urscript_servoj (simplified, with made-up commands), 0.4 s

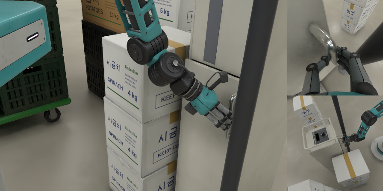R joints -55 98 68 41 -20 142, 520 379 580, 79 6 -61, 8 -100 0, 8, tips 0 -14 122, 19 5 123, 0 8 124, -19 11 123. Camera 379 -306 989, -12 88 -46, 99 14 1
servoj([-0.9547, 1.7103, 1.1863, 0.7087, -0.3496, 2.4857])
rq_move(236)
set_thumb([0.000, -0.014, 0.122])
set_index([0.019, 0.005, 0.123])
set_middle([0.000, 0.008, 0.124])
set_ring([-0.019, 0.011, 0.123])

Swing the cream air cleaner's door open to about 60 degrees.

servoj([-0.9613, 1.7010, 1.2271, 0.7160, -0.3673, 2.5115])
rq_move(255)
set_thumb([0.000, 0.000, 0.117])
set_index([0.019, 0.001, 0.121])
set_middle([0.000, 0.001, 0.121])
set_ring([-0.019, 0.003, 0.121])
